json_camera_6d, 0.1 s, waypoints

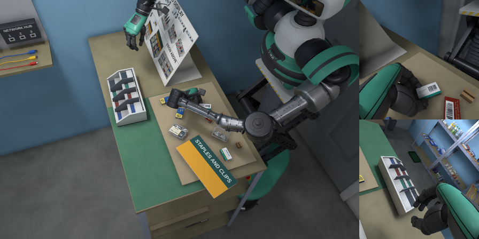R -182 -324 1286, -4 58 82, -62 63 -47, 17, tips 15 31 124, 23 63 125, 7 63 125, -10 40 66, -21 38 59. L 94 -62 1312, 47 54 70, -7 81 -58, 13, tips 15 -27 124, 15 -65 125, 6 -44 69, -10 -40 61, -21 -39 55. Base. Camera 1926, 3 -57 -82
{"right": {"position": [-0.182, -0.324, 1.286], "rotation": [0.785, 0.521, -0.336, -0.619, 0.628, -0.472], "gripper": 0.017, "thumb": [0.015, 0.031, 0.124], "index": [0.023, 0.063, 0.125], "middle": [0.007, 0.063, 0.125], "ring": [-0.010, 0.040, 0.066], "little": [-0.021, 0.038, 0.059]}, "left": {"position": [0.094, -0.062, 1.312], "rotation": [0.880, -0.223, -0.418, -0.071, 0.811, -0.581], "gripper": 0.013, "thumb": [0.015, -0.027, 0.124], "index": [0.015, -0.065, 0.125], "middle": [0.006, -0.044, 0.069], "ring": [-0.010, -0.040, 0.061], "little": [-0.021, -0.039, 0.055]}, "base": [0.000, 0.000, 0.000]}

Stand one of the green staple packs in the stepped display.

{"right": {"position": [-0.180, -0.322, 1.286], "rotation": [0.774, 0.520, -0.361, -0.633, 0.623, -0.460], "gripper": 0.023, "thumb": [0.015, 0.027, 0.124], "index": [0.023, 0.067, 0.125], "middle": [0.007, 0.067, 0.125], "ring": [-0.010, 0.040, 0.066], "little": [-0.021, 0.039, 0.059]}, "left": {"position": [0.094, -0.066, 1.307], "rotation": [0.880, -0.225, -0.418, -0.067, 0.813, -0.578], "gripper": 0.000, "thumb": [0.016, -0.040, 0.121], "index": [0.017, -0.052, 0.121], "middle": [0.006, -0.044, 0.066], "ring": [-0.010, -0.041, 0.058], "little": [-0.021, -0.039, 0.054]}, "base": [0.000, 0.000, 0.000]}
